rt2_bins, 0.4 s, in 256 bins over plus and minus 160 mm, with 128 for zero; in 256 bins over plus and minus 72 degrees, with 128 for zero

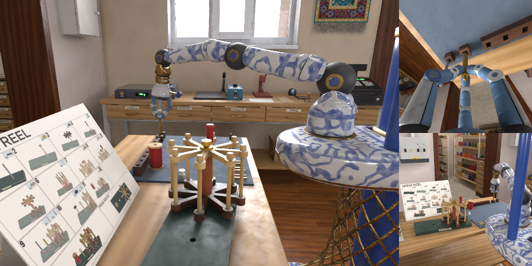R 684 -289 130, 11 -5 -99, 81 59 6, 6, tips 0 -12 146, 10 5 146, -10 5 146. Base. Camera 419 904 405, 7 -96 -28, -100 -7 0

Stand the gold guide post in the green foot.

0 127 131 133 128 128 128 255 128 128 128 128 128 128 128 128 128 128 128 128
